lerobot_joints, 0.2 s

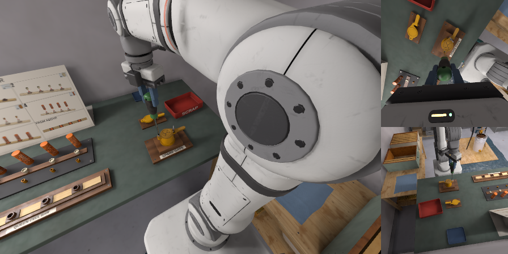R joints -5 -10 107 0 83 -116, 400 27 266, 0 0 -100, -85 -52 0, 31. Torso joints 390. Camera -7 107 562, 59 -33 -73, -49 -87 0
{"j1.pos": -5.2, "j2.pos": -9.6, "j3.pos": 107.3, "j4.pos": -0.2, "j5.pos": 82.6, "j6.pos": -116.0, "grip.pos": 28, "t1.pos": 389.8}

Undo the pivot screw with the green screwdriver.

{"j1.pos": -5.2, "j2.pos": -9.4, "j3.pos": 107.4, "j4.pos": 0.1, "j5.pos": 82.3, "j6.pos": -148.1, "grip.pos": 0, "t1.pos": 389.7}
